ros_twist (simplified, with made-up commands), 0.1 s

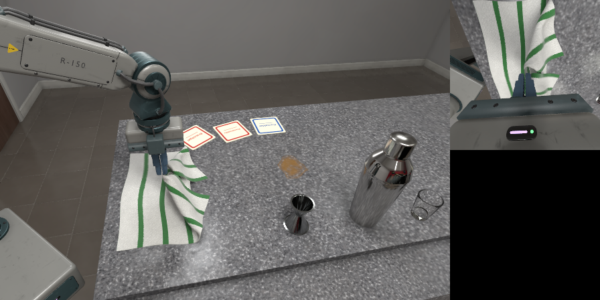R 242 440 74, 1 1 -100, 72 69 1, 2. Camera 618 110 518, -41 66 -63, 83 55 3

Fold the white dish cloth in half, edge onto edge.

twist: {linear: {x: -0.063, y: -0.058, z: -0.092}, angular: {x: 0.00, y: 0.00, z: 0.00}}
gripper: {position: 0.005}
